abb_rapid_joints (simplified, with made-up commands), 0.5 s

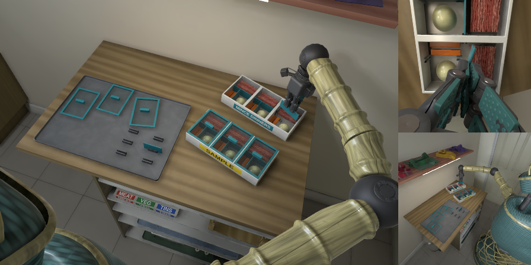R joints 108 57 71 76 -79 -88 -27, 840 -526 103, 0 1 -100, 71 -71 -1, 2. Torso joints 591. Base. Camera 43 -258 954, 58 5 -82, 16 -99 5
MoveAbsJ [107.8,57.0,70.9,76.4,-79.3,-88.1,-27.3], v10, fine, tool0;
g_MoveTo 2.1;
Set_torso [590.8];
Set_base [0.0,0.0,0.0];

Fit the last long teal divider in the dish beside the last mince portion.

MoveAbsJ [107.2,56.9,70.3,76.4,-79.4,-87.5,-27.8], v30, fine, tool0;
g_MoveTo 0.0;
